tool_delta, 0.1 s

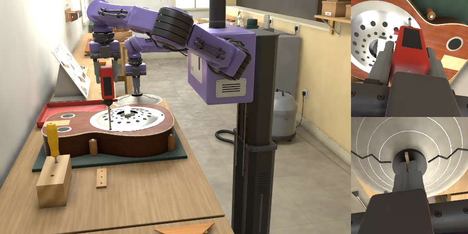R -192 459 1740, 0 100 0, -99 0 -16, 3. L -234 287 1238, -1 100 0, -97 -1 -24, 46. Base. Camera 552, -1 32 95, 100 2 0

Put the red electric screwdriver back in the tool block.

R503555477500500500497 L504503471500500500490 B500500500
